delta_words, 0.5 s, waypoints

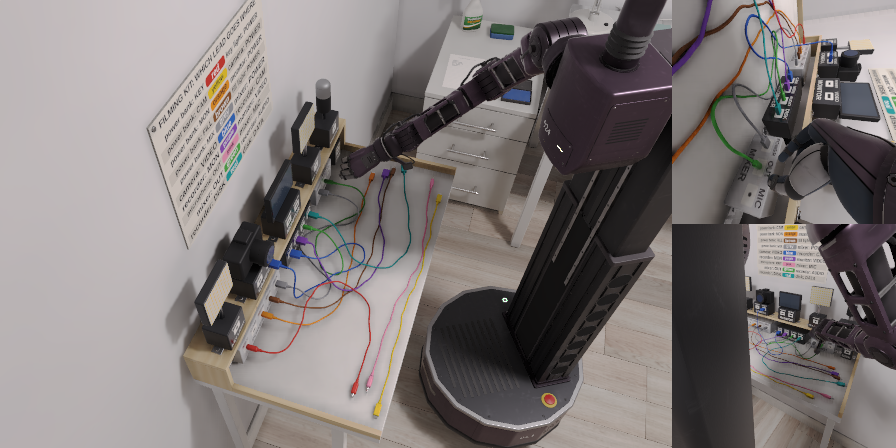R 24 1175 1116, -57 69 45, -63 -3 -77, 10, tips 12 23 104, 13 55 105, 6 36 62, -8 34 53, -18 33 49. Base. Camera 2048, 0 78 62, 100 0 0

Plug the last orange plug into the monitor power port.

R right 37 down 8 away 19 tipaway 1 cw 36 tipright 1t500500500i500499500m499500501r500500503l500500500 B500500500
